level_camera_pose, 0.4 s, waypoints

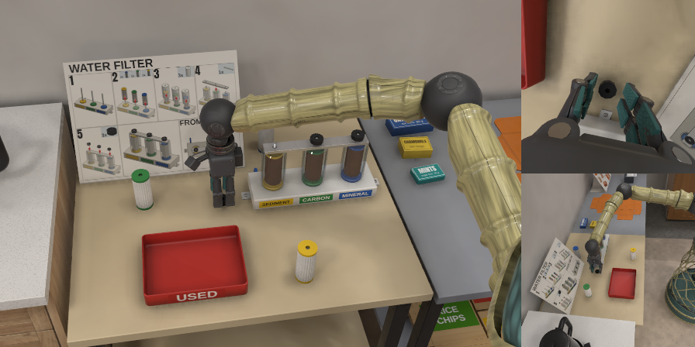R -68 1096 1063, 1 100 0, -17 0 99, 46. Camera 1132, 2 70 72, 100 -2 0
R483774516501600500483500599046

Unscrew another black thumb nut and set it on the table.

R486744516500600500509500600046
